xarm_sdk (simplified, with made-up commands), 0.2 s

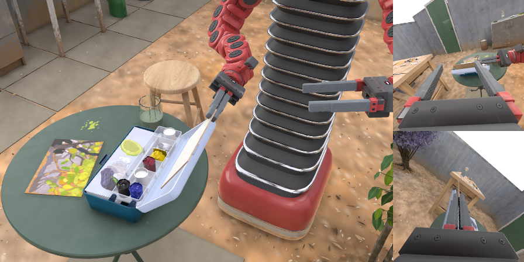R 655 -44 215, 99 15 0, 12 -85 51, 2. L 665 164 345, 38 -91 -13, -91 -35 -23, 80. Camera 1256 246 741, -66 -37 -65, -49 87 0
right.set_servo_cartesian([654.6, -44.1, 215.0, 89.7, -59.2, 98.7])
right.set_gripper_position(20)
left.set_servo_cartesian([664.8, 164.3, 345.2, -120.4, -74.6, -127.7])
left.set_gripper_position(850)

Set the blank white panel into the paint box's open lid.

right.set_servo_cartesian([654.1, -43.2, 213.9, 89.7, -59.4, 98.8])
right.set_gripper_position(0)
left.set_servo_cartesian([664.6, 164.4, 345.4, -120.3, -74.5, -127.8])
